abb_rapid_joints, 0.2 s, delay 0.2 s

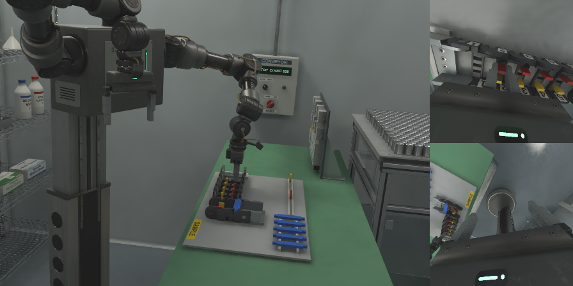R joints 131 41 -110 135 -74 27 -158, 390 -260 408, 1 0 -100, -33 -94 0, 110. L joints 69 69 -112 120 -56 -26 -19, 310 427 57, 0 0 -100, 47 -89 0, 17. Torso joints 930. Base. Camera 1267 -1163 687, -54 80 -26, 82 57 6
T_ROB_R: MoveAbsJ [131.2,41.2,-109.9,135.0,-74.0,27.0,-158.3], vmax, fine, tool0;
T_ROB_R: g_MoveTo 110.0;
T_ROB_L: MoveAbsJ [68.9,69.3,-111.8,119.5,-55.7,-26.0,-18.5], vmax, fine, tool0;
T_ROB_L: g_MoveTo 16.7;
Set_torso [930.1];
Set_base [0.0,0.0,0.0];

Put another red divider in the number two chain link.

T_ROB_R: MoveAbsJ [131.2,41.2,-109.9,134.9,-74.0,27.0,-158.3], vmax, fine, tool0;
T_ROB_L: MoveAbsJ [68.3,68.9,-111.8,118.7,-54.9,-26.0,-19.1], vmax, fine, tool0;
T_ROB_L: g_MoveTo 0.0;
Set_base [0.1,0.0,0.0];
